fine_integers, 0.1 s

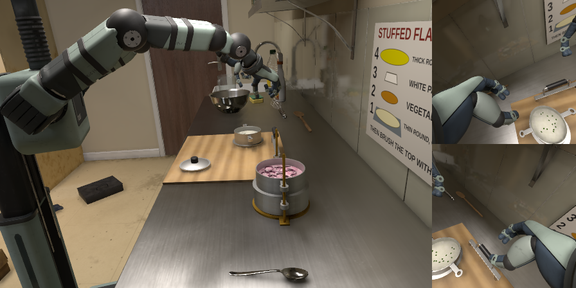R 705 -91 215, 1 38 -92, 100 -4 0, 33, tips 13 16 105, 20 62 105, 6 62 105, -8 34 55. L 709 100 221, -1 -37 -93, -100 4 -1, 34, tips 12 -16 104, 20 -63 106, 5 -63 105, -8 -34 55. Base. Camera 362 -1011 418, 17 92 -35, 97 -21 -9
70513,-9068,21475,-20448,-19701,-4054,3342,1280,1628,10454,1984,6215,10528,587,6244,10510,-843,3364,5539,70857,10036,22137,19726,-20472,3896,3373,1215,-1625,10399,1959,-6253,10551,527,-6264,10509,-828,-3383,5505,0,0,0

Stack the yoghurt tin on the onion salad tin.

69968,-8557,20257,-20626,-19526,-4088,3320,1203,1651,10459,1982,6222,10526,585,6252,10507,-842,3364,5549,70706,10218,20750,19536,-20631,3843,3393,1226,-1600,10400,1957,-6268,10552,522,-6216,10502,-826,-3382,5515,0,0,0
